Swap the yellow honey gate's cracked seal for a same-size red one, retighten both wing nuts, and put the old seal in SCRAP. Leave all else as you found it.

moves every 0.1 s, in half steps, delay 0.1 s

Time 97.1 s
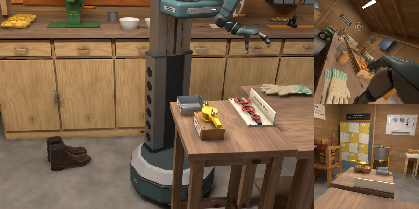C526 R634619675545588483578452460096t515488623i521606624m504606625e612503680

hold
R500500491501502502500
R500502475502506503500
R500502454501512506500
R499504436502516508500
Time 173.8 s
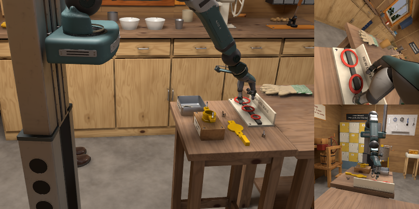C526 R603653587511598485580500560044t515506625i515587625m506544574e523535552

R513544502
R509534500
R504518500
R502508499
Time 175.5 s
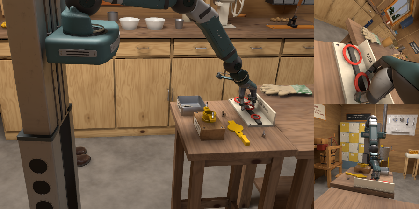C526 R605660587511598485580500559035t515511624i515579625m506544571e523542552

R452456460500504500500
R438454447500506500500
R430454441500506500500t500502500
R427456435498506501500m500500501
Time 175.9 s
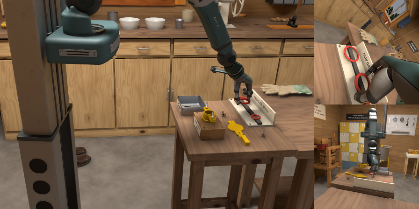C526 R596650580511598485582500558034t515512624i515578625m506544571e523525549

R425460432499506503500
R425464432499508503500
R422468431501508502500
R422472431500508500500
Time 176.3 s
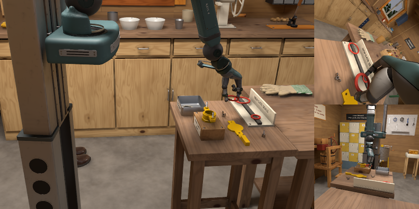C526 R580641566510598485584500554033t515513624i515577625m506544571e519508544

R422478431498508501500
R425492432499510503500m500500501
R432506435499510503500
R450524452498508501500
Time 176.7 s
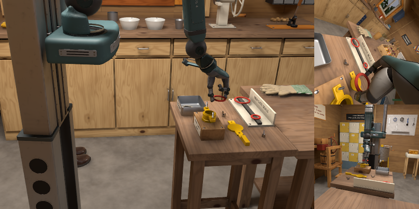C526 R563636552509598484588500548033t515513624i515577625m506544572e516498538

R470536471500504500500
R487536485
R497526495
R499512498
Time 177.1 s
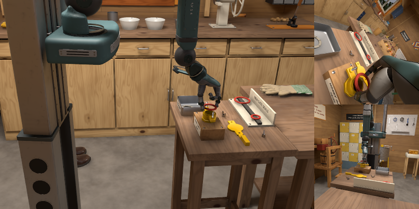C526 R555643545508598484590500544033t515513624i515577625m506544572e519502536

hold
hold
R500506500
R502512499
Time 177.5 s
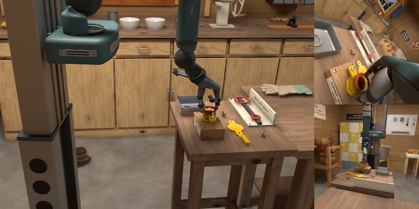C526 R555644545508598483590500544033t515513624i515577625m506544572e520504536

R501512497
R500508500500500500500
R500506500
hold
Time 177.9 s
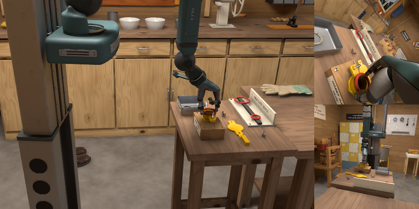C526 R555646544508598483590500544033t515513624i515577625m506544572e521506536

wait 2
Rt500501500
Rt500501500i500499500
Rt500498500i500502500
Rt500495500i500505500
Rt500495500i500505500
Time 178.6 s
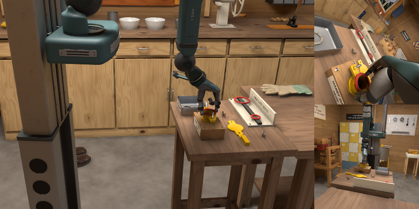C526 R555647544508598483590500544033t515512624i515578625m506544572e521506536

Rt500498500i500505500
Rm500500501
Rm500500502
R500498500
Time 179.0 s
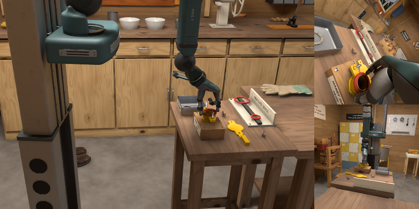C526 R555647544508598483590500544040t515509624i515584625m506544573e521506536

R500490500
R500486500503504501500
R499488498508512502500
R501492497512516505500
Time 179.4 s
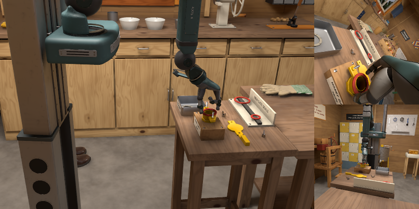C526 R555645545507599485591500542040t515509624i515584625m506544574e521505536

R502494499512518505500
R502494499512516505500
R499494498511516503500
R499496498511518503500
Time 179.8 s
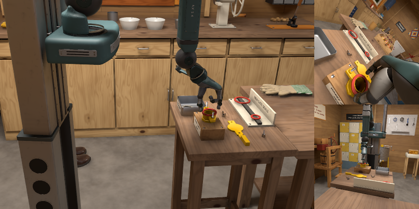C526 R555644545503600493595500531040t515509624i515584625m506544574e520503535

R501498497512518505500
R502498499509514504500
hold
hold
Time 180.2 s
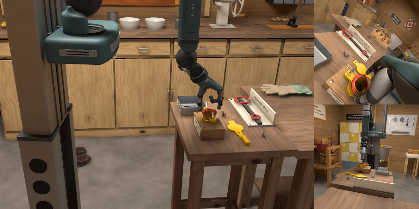C526 R555643545500600500598500520040t515509624i515584625m506544574e520503534

hold
Ri500501500m500500501
Rt500495501i501507501m500501512
Rt500488501i503514501m499509532
Rt500483499i505516499m498537546
Rt500485498i505513498m499559536
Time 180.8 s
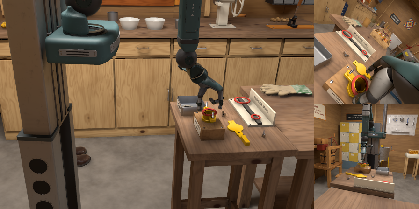C526 R555643545500600500598500520051t515503625i516593626m506544590e520503534

Rm499544516
Rm500528501
Rm500511499
hold
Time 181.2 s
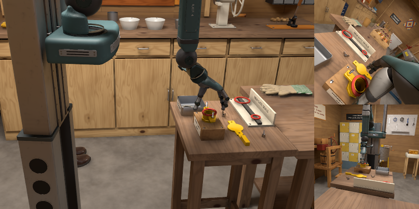C526 R555643545500600500598500520096t515488623i521606624m504600626e520503534

hold
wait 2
Rt500514501i500487501m500490500
Rt500516501i500484501m500488500
Rt500514500i500487500m500488500
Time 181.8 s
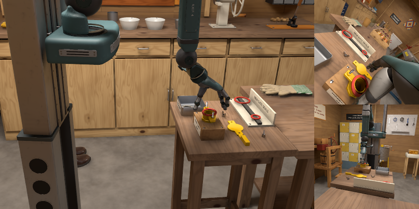C526 R555643545500600500598500520096t515492624i521602625m504603625e520503534

Rt500512500i500489500m500488500
Rt500514500i500488500m500488500
Rt500514500i500488500m500488500
Rt500511500i500489500m500488500
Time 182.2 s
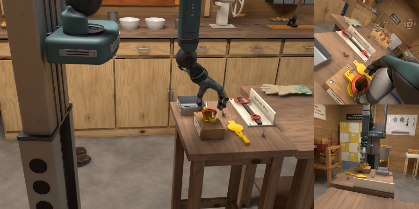C526 R555643545500600500598500520059t515511624i521583625m504586625e520503534

Rt500502500i500495500m500489500
Rt500502500i500496500m500495500
Rt500498500i500499500m499500500
Rt500503500i500497500m500500499
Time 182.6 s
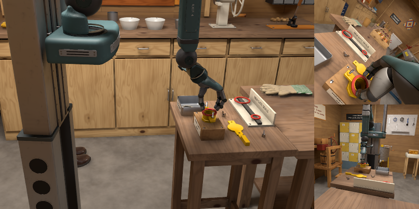C526 R555643545500600500598500520039t515519624i521573625m504573625e520503534

Rt500499500i500499500m500499500
Rt500504500i500497500m500498500
Rt500501500i500499500m500501500
Rt500504500i500498500m500499500
Rt500501500i500502500
hold
R500504500t500499500
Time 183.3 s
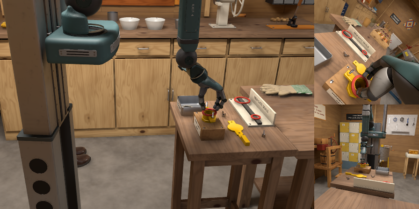C526 R555643545500600500598500520033t515523624i521570625m504573625e520503534

R500508500
R500508500
R499508498
R499510498
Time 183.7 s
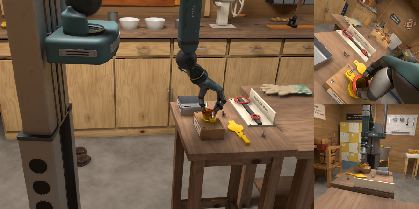C526 R555644545500600500598500520035t515522624i521572625m504572625e520504534

R499512498
R497514499
R497516499
R497518499
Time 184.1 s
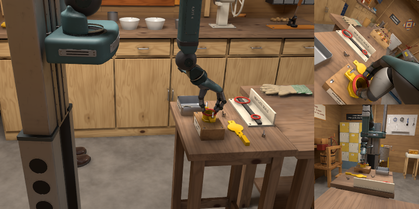C526 R556645545501600500598499520035t515522624i521572625m504572625e521505534

hold
hold
R499516498
hold
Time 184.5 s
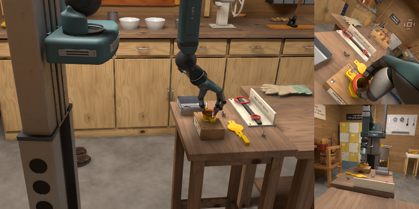C526 R555645545500600500598500520035t515522624i521572625m504572625e521505534

R499514498
R499506498
R503496496m500500501
R509482492500502500500
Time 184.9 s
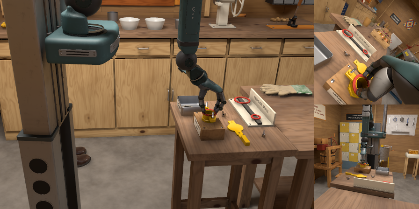C526 R555645545500600500598500520035t515522624i521572625m504572625e521505534

R524470486499504498500
R546472479500506500500m500500499
R559480474500508500500
R556486473500508500500
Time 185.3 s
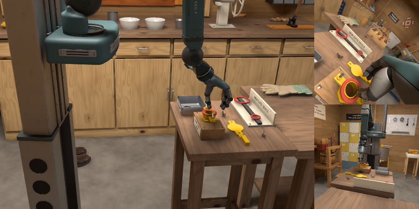C526 R562640542500600500599500516035t515522624i521572625m504572625e519501531

R547490478500506500500
R534492483500504500500
R521496488
R510498494499502498500
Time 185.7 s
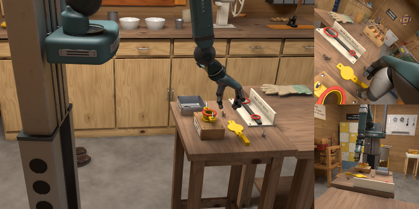C526 R571638538500600500599501512035t515522624i521572625m504572625e520500528

hold
hold
R487502505500498500500
R475504512
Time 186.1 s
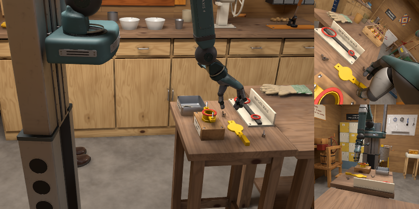C526 R572638537500600500599500512035t515522624i521572625m504572625e520501527

R460506518500496500500
R446506523500492500500
R439510527500492500500
R442516528500492500500
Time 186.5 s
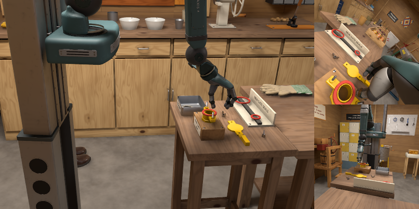C526 R563639541500600500599500516035t515522624i521572625m504572625e519500530

R459526521500494500500
R481530511
R493526504
R498514501
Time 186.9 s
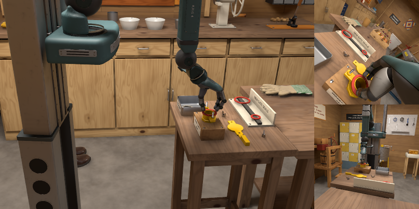C526 R555644545500600500598500520035t515522624i521572625m504572625e520503534

R500506500
R503506498
R506506499
R506506499
